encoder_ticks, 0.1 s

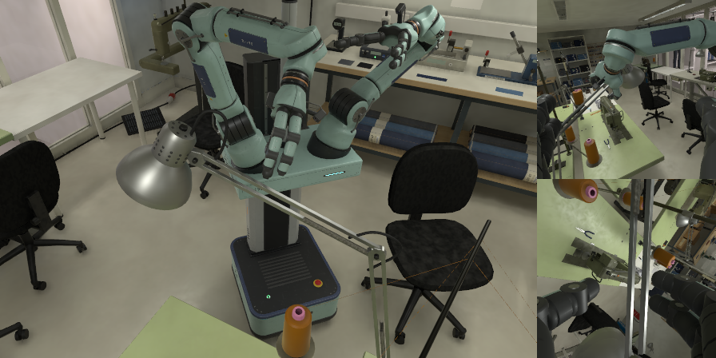R joints 3 9 36 97 -98 90 31, 622 -272 1418, 61 -46 -64, 71 -3 70, 58, tips 0 -43 176, 15 38 178, -15 38 178. L joints -72 -43 -30 126 4 35 34, 350 83 1533, 38 -92 -7, -92 -38 -6, 152, tips 0 92 177, 15 -91 178, -15 -91 178. Torso joints 595. Camera 1221 -474 1880, -75 24 -62, 30 95 0
2083,2154,2458,3149,928,3074,2397,58,0,-43,176,15,38,178,-15,38,178,1228,1561,1711,3485,2099,2442,2431,152,0,92,177,15,-91,178,-15,-91,178,595

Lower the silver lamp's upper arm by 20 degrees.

2059,2202,2449,3122,874,3093,2398,55,0,-42,176,15,39,178,-15,39,178,1228,1561,1713,3486,2099,2442,2432,152,0,92,177,15,-91,178,-15,-91,178,595
